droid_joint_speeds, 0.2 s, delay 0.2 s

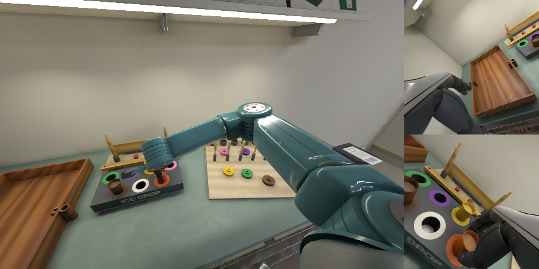R joints 101 34 -100 111 -131 86 -78, 554 -147 83, 3 2 -100, 93 -36 2, 32, tips 15 22 124, 24 69 126, 6 69 125. L joints 36 87 20 126 93 -98 35, 388 391 315, 0 0 -100, -100 0 0, 96, tips 15 12 123, 21 -106 124, 4 -106 125. Torso joints 228. Base. Head -38 33. Camera 171 -55 502, 66 -52 -54, -62 -79 0

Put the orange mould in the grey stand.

[0.02, 0.00, 0.01, 0.01, 0.02, 0.02, -0.01, 0.64, 0.002, -0.067, 0.011, 0.006, 0.041, 0.006, 0.000, 0.038, 0.008, 0.00, -0.01, 0.01, 0.00, 0.00, -0.01, 0.00, 0.00, 0.000, 0.000, 0.000, 0.000, 0.000, 0.000, 0.000, 0.000, 0.000, 0.000, 0.000, 0.000, 0.00, 0.00, 0.00]
